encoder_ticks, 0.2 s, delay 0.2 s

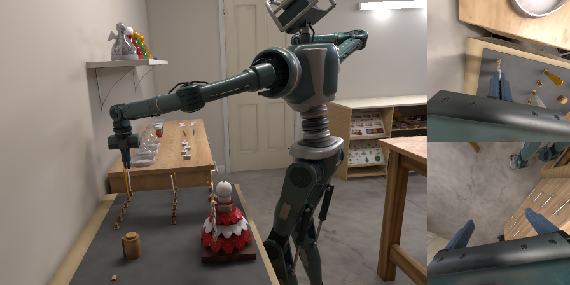R joints 42 119 -24 130 -60 92 -156, 248 -397 1186, 0 0 -100, 0 100 0, 110. L joints 67 61 -73 49 -96 80 -58, 488 581 935, 0 0 -100, -71 -71 0, 1. Torso joints 481. Base. Camera -484 1193 1306, 63 -73 -26, -77 -64 -5
2523,3405,1774,3527,1365,3090,274,110,2811,2745,1215,2603,956,2957,1383,1,481,0,0,2048

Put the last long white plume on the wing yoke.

2526,3408,1772,3528,1366,3089,274,110,2852,2832,1229,2751,953,3029,1446,0,481,0,0,2048
